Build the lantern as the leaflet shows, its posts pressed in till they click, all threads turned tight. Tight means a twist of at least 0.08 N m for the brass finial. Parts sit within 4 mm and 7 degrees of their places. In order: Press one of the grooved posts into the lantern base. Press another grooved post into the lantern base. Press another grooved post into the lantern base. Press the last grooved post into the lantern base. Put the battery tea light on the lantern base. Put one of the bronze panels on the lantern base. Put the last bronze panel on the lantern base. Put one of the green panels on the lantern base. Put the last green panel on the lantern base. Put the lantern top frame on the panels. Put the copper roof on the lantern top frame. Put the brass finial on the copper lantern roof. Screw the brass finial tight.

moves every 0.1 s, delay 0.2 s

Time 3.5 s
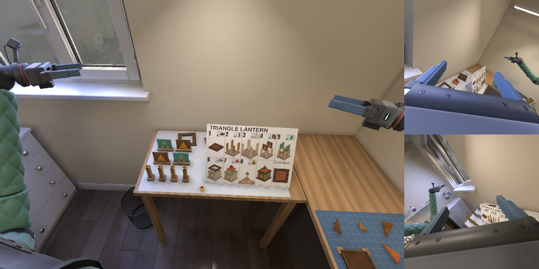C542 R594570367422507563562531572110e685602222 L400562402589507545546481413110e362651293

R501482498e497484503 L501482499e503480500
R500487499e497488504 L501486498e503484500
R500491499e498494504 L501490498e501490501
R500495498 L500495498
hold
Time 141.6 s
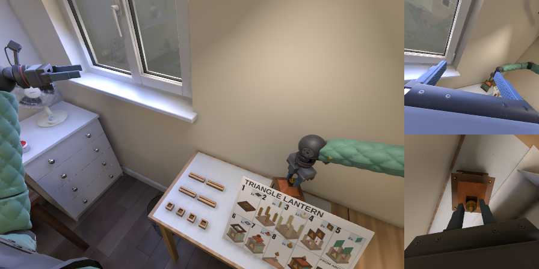C542 R600674367500600500543500410035e676565281 L400563402589507545546481413110e362651291

R500499499500445500500
R501498499500445500500e496492508
R501499498500444500500
R501498499500445500500e496492508
R501500498500445500500
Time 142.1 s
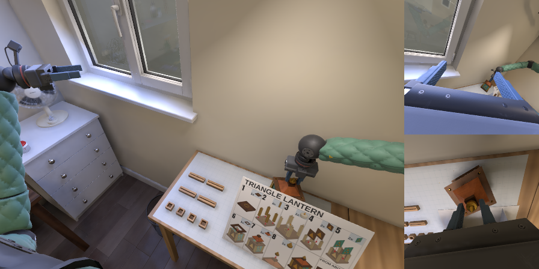C542 R600674367500600500599500486035e676562283 L400564402589507545546481413110e362651291

R501498499501445500500
R500499498500445500500e496495507
R501499498500445500500
R500498499500445500500e494493510
R500499499500445500500
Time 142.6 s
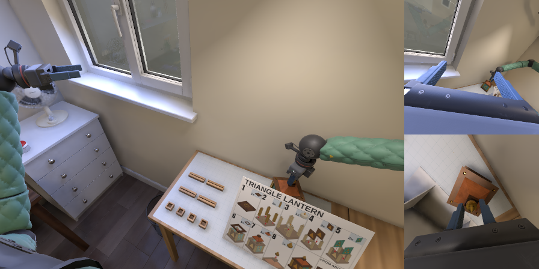C542 R599674367500600500566500575035e675558285 L400563402589507545546481413110e362651291

R500498499500445500500
R501499498500445500500e495494508
R501499498500446500500
R501498499500444500500
R501499499500445500500e495496508
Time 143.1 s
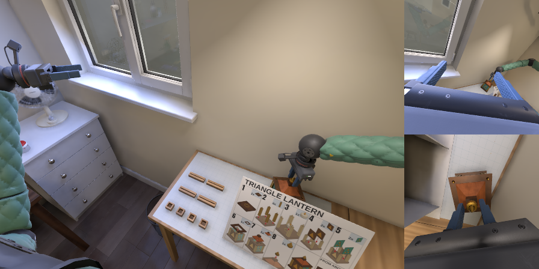C542 R600673367500600500475500597035e674553287 L400563402589507545546481413110e362651291

R501499499500445500500
R501499499500448500500
R500499499500467500500
R500499498501488500500
hold
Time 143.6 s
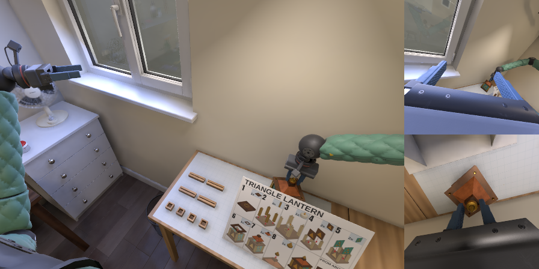C542 R600673367500600500409500542035e673551288 L400563402589507545546481413110e362651291

R501498498500500500465
R501498499
hold
hold
hold
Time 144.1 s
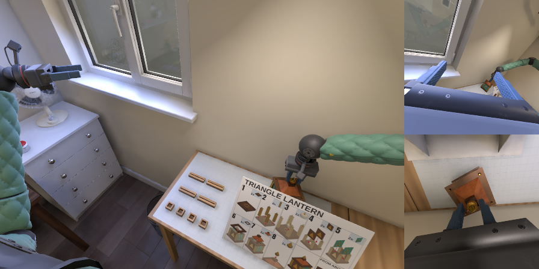C542 R600673367500600500405500532023e673551288 L400563402589507545546481413110e362651291

hold
R500500499500522500500e497503505
R500500499500544500500
R501500499500554500500
R501500498500555500500e500509500
R501500498500555500500
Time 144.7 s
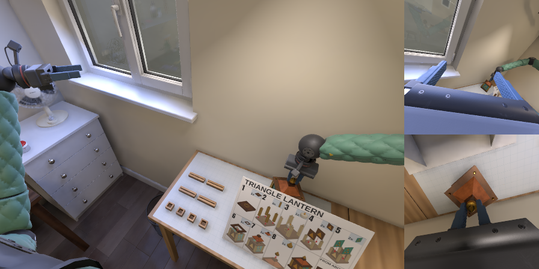C542 R599673367500600500425500566023e673553287 L400563402589507545546481413110e362651291

R501500498500554500500e498508503
R501500498500555500500 Le499501505
R501500498500555500500
R501500499500555500500
R501501498500555500500
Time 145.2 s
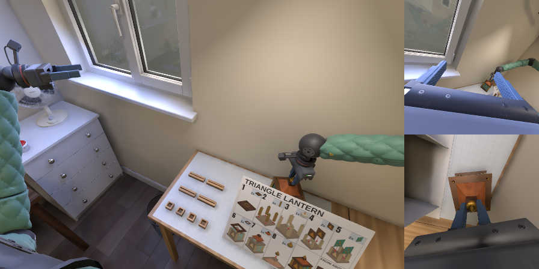C542 R600672367500600500504500600023e674554287 L400563402589507545546480413110e362651292

R500500498501554500500e499510501
R500500498501555500500
R500500498500555501500
R501500498500554501500e499511500
R501500498500555500500
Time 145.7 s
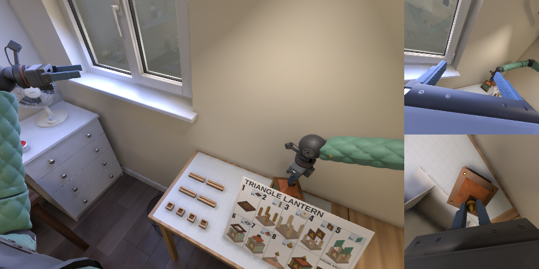C542 R600673368500600501590499543023e675560284 L400563402589507545546481413110e362651291

R500500498500554500500e498509502
R500500498500554500500
R500500498500554501500e498509502
R500500498500554501500
R500500498500555500500
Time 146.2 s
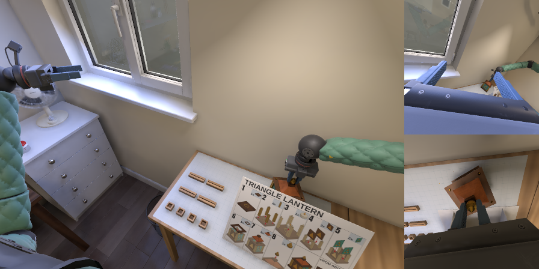C542 R600674368500600500586500449023e676564282 L400564402589507545546481413110e362652291

R500500498500554500500e498511501
R500500498500554501500
R500500498500554501500e498510501
R500500498500552500500
R500500498500532500500
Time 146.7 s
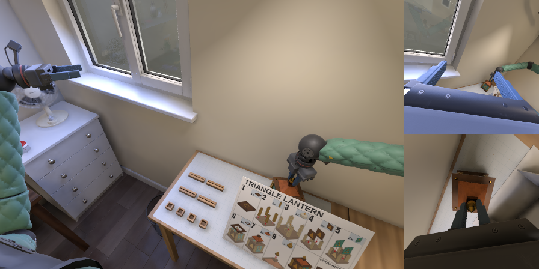C542 R600674367500600500504500400023e677568280 L400563402589507545546481413110e362652291

R500500499500513500500
hold
hold
R500500498500499500512
hold
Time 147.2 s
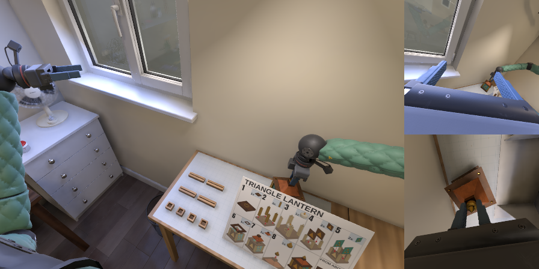C542 R600674368500600500465500406023e677570280 L400563402589507545546481413110e362651292

hold
R501498499
R501498499501496500500
R501498498501478500500
R501498498500459500500e496494508
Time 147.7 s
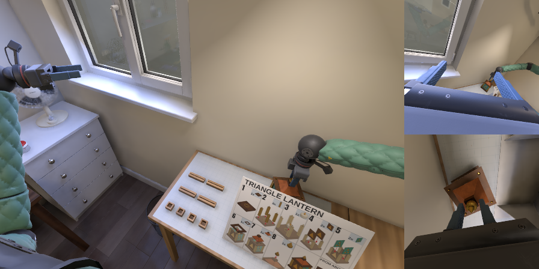C542 R599674367500600500466500406035e677570279 L400563402589507545546481413110e362651291

R501498499500447500500
R500498500500446500500e495493510
R500500498500445500500
R500498499500445500500e495492510
R501499498500446500500
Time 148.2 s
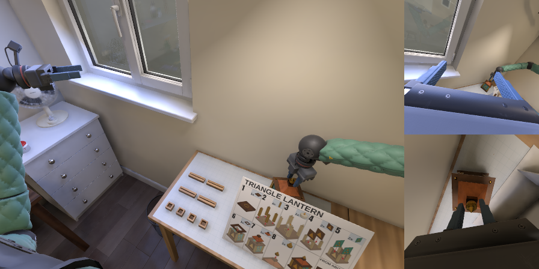C542 R599674367500600500543500410035e676566281 L400563402589507545546481413110e362651291

R500498499500445500500
R501499498500445500500e495494509
R501498499500445500500
R501499499501446500500
R500500498500446500500e495494509
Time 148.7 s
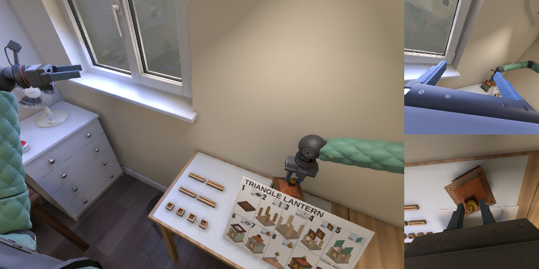C542 R600674367500600500599500486035e675561283 L400563402589507545546481413110e362651291

R501499499500445500500
R501498499500445500500
R501499498500446500500e495495508
R500498499500446500500
R500498499501446500500
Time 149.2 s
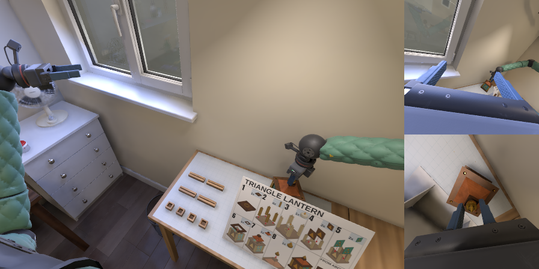C542 R600673367500600500566500575035e675557285 L400563402589507545546481413110e362651291

R500499498500446500500e495496508
R501499498500444500500
R501499499500445500500e495494508
R501499499500446500500
R500498499500445500500
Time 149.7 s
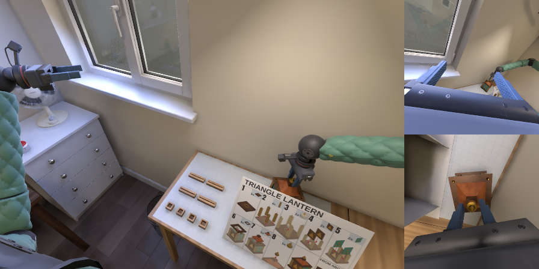C542 R600674367500600500474500597035e674554287 L400564402589507545546481413110e363652291

R500500498500445500500e495496509
R501499498500449500500
R501498499500467500500
R501498499500487500500
hold
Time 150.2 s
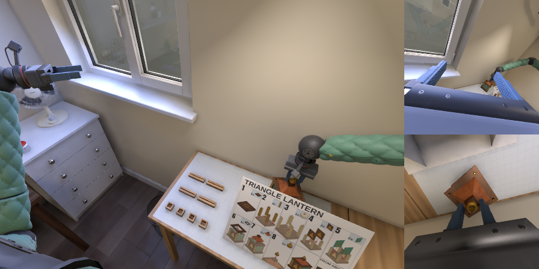C542 R600674367500600500409500542035e673551288 L400563402589507545546481413110e362651291

R500499498500500500465
hold
hold
hold
hold
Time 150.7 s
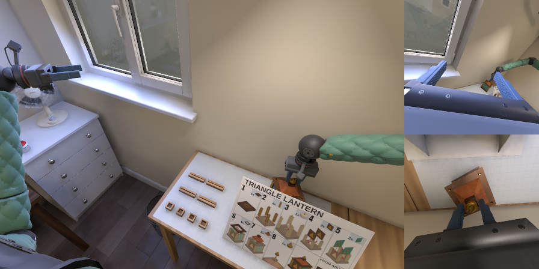C542 R599674367500600500405500532024e673551288 L400563402589507545546481413110e362651291

hold
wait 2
R501499499501522500500
R501500499501544500500e498506503
R501500499500554500500
R501500499500555500500
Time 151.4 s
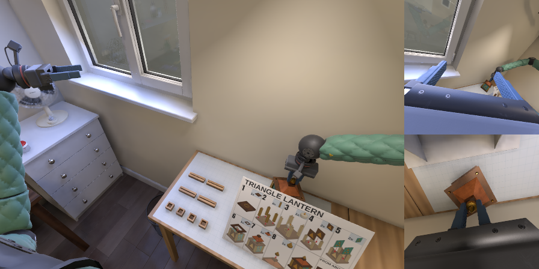C542 R600674367500600501419500559023e673552288 L400563402589507545546481413110e362651291

R501500498500554500500e500510500
R501500498500554501500
R501500498500554500500e500509500
R501500498500555500500
R501500498500554500500e499508501
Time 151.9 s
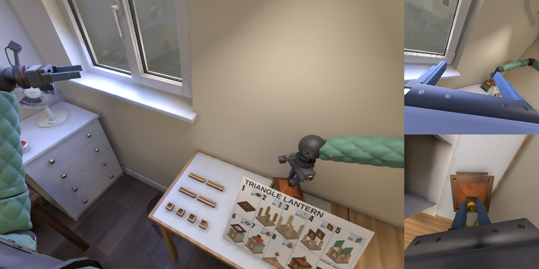C542 R600674367500600500504500600022e674556286 L400564402589507545546481413110e363652291

R500500498500554500500
R500500499500556500500e498508503
R500500498500555500500
R500500498500554500500
R501500498500554500500e499511500
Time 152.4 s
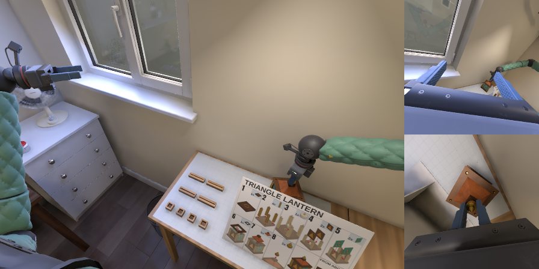C542 R600673368500600500586500551022e675558285 L400563402589507545546481413110e362651292

R501500498500554501500
R501500498500555500500e498508502
R501500498500555500500
R500500499500555500500
R500500499500555500500e499511500
